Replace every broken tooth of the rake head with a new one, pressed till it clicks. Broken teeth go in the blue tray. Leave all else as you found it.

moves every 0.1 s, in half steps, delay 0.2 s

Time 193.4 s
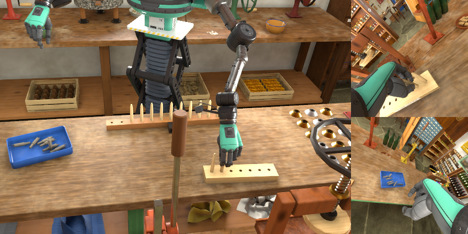C536 R380647562500600500477500403019t515523625i515570625m506544574r490541566l479539559e369632662 L554709471501600500489500599004t516461624i521441623m504442621r490460566l478461560e574636574

Lt499490497m500505498
L500496500
L500480500
L498462502e519480502
L497446517
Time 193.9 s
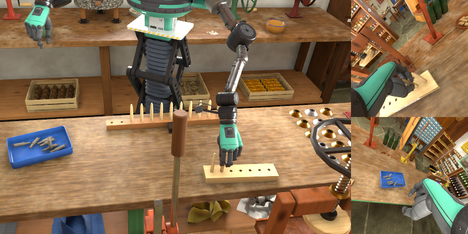C536 R380647562500600500477500403019t515523625i515570625m506544574r490541566l479539559e369632662 L554709471501600500489500599003t516460624i522442623m503442621r490460566l478461560e575636574

L491442537500502502500
L471462559502506502500
L445486571502510500500
L418500566502514500500
L401502555502518502500
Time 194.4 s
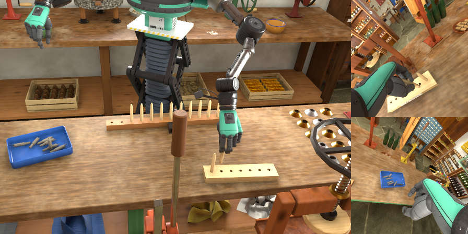C536 R380647562500600500477500403019t515523625i515570625m506544574r490541566l479539559e369632662 L551697478500600500491500600003t516460624i522442623m503442622r490460566l478461560e585630579

L394500548502520502500
L396500548502520500500
L396498548502520500500e479512488
L396498548502520500500
L398498548502520502500
